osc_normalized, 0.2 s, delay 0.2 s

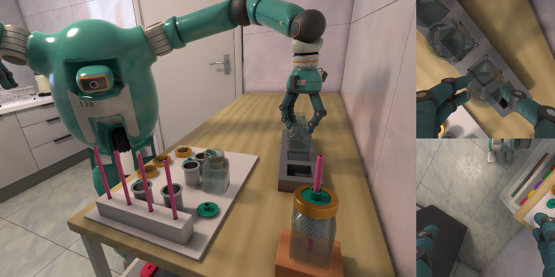R 395 -193 302, 0 0 -100, 0 100 0, 126, tips 0 -75 146, 12 74 147, -12 74 147. L 494 542 127, 1 0 -100, 97 25 1, 39, tips 0 29 145, 12 -28 147, -12 -28 146. Base. Camera 981 178 337, -90 20 -38, 25 96 -8

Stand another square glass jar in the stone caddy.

[0.000, 0.000, 0.000, 0.000, 0.000, 0.000, -1.00, 0.000, 0.000, 0.000, 0.000, 0.000, 0.000, 0.000, 0.000, 0.000, 0.001, -0.001, -0.022, 0.000, 0.000, 0.000, 0.60, 0.000, 0.000, 0.000, 0.000, 0.000, 0.000, 0.000, 0.000, 0.000, 0.000, 0.000, 0.000]
